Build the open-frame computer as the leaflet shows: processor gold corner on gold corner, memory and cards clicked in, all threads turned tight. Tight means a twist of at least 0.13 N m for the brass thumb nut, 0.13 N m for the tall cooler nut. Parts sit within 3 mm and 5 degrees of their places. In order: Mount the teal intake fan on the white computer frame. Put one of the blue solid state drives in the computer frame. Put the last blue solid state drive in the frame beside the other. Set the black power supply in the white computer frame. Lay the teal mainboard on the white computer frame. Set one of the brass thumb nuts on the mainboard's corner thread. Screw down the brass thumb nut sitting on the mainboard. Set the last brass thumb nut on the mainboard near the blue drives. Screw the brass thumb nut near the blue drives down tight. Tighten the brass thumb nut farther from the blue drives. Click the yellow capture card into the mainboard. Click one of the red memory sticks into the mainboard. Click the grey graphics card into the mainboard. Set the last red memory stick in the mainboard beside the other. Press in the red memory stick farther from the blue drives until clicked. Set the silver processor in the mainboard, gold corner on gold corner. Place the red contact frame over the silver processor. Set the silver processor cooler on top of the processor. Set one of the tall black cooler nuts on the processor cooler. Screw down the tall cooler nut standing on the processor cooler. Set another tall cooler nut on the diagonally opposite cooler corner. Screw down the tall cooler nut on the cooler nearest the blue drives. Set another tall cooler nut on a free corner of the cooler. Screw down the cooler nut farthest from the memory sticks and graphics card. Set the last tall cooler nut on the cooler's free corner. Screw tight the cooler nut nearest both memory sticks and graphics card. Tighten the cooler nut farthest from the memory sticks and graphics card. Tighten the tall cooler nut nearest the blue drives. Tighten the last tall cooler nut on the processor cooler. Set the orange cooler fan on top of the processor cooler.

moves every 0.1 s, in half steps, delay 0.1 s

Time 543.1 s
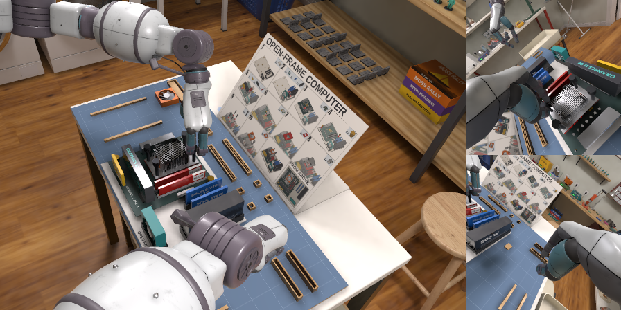C548 R524686346500600500573500569008t521538653i523579655m508555593e435598245 L489706439500600500473500596010t522457653i534427655m508427654e381654500

L500500500t500506500i500492500m500493500
Lt500508501m500491500
Lt500505500m501494500
Lt500502500i499499500m501499500
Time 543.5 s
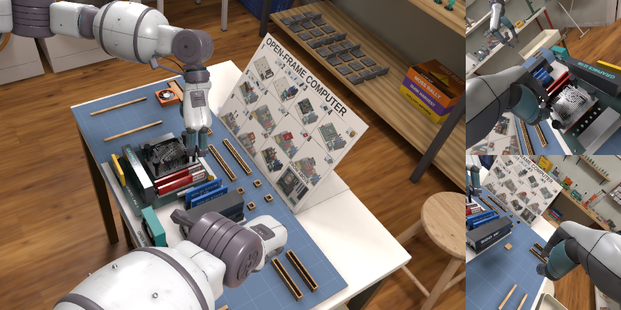C548 R524686346500600500573500569008t521538653i523579655m508555593e435598245 L488706439500600500473500596024t522464653i534420655m508419654e381654500

hold
hold
L500498500
L500496500
L500494500
